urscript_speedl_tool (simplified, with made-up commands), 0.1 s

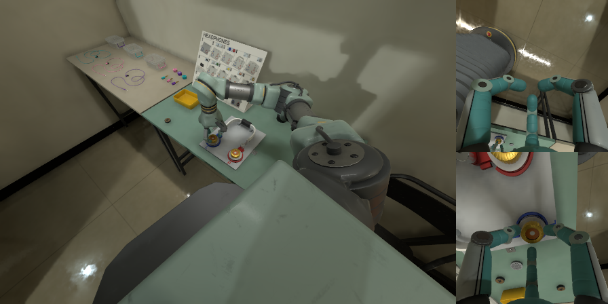R -69 528 454, 0 100 0, -99 0 -13, 44, tips 0 -30 146, 26 15 146, -26 15 146. L -468 384 -97, 0 100 0, -96 0 -28, 22, tips 0 19 133, 17 -10 132, -17 -9 133. Base. Head -41 55. Camera 583, 0 82 57, 100 0 0

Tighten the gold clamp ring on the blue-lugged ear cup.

right: speedl(in_tool([0.000, 0.002, -0.005, 0.01, -0.04, -2.01]), a=5)
right: rq_move(167)
right: set_thumb([0.000, 0.000, 0.000])
right: set_index([0.000, 0.000, 0.000])
right: set_middle([0.000, 0.000, 0.000])
left: speedl(in_tool([0.000, 0.000, 0.000, 0.00, 0.00, 0.00]), a=5)
left: rq_move(215)
left: set_thumb([0.000, 0.000, 0.000])
left: set_index([0.000, 0.000, 0.000])
left: set_middle([0.000, 0.000, 0.000])
set_base([0.000, 0.000, 0.00])
set_head([0.00, 0.00])
